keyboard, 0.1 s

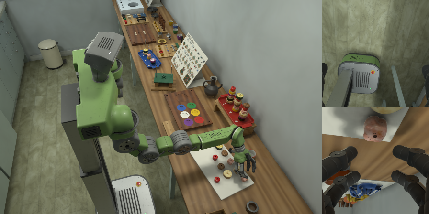R 479 1202 680, 35 82 -45, 79 1 62, 43, tips 18 -29 147, 18 29 146, -18 29 146, -18 -29 147. L -408 1133 1545, 0 100 0, 93 0 37, 126, tips 18 74 147, 18 -74 147, -18 -74 147, -18 74 147. Base. Camera 2141, 0 71 70, 100 0 0

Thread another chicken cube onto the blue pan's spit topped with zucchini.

R> d4 f11 s4
